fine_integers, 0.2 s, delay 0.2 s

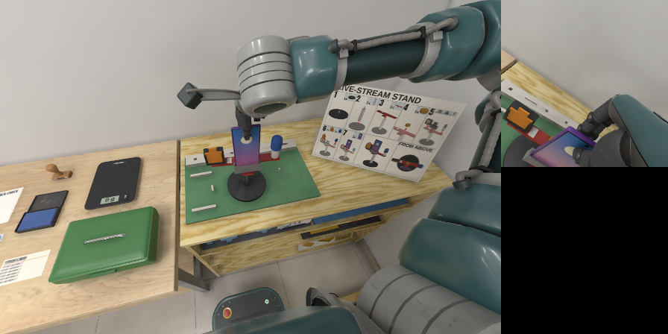R 457 -85 323, 5 -1 -100, 100 -7 5, 3, tips 15 36 124, 23 53 126, 6 54 125, -10 43 56, -22 41 51. Base. Head -13 53. Camera 125 -20 634, 58 -13 -80, -22 -97 0
45701,-8471,32323,22699,21098,441,252,1453,3619,12363,2320,5341,12559,599,5401,12524,-1009,4323,5590,-2180,4127,5076,0,0,0,-2261,9262

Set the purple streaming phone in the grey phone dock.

45896,-8614,30178,22692,21249,356,0,1706,5675,11523,2073,4192,12060,532,4392,12007,-1039,4263,5614,-2160,4177,5076,4,-6,0,-2250,9262
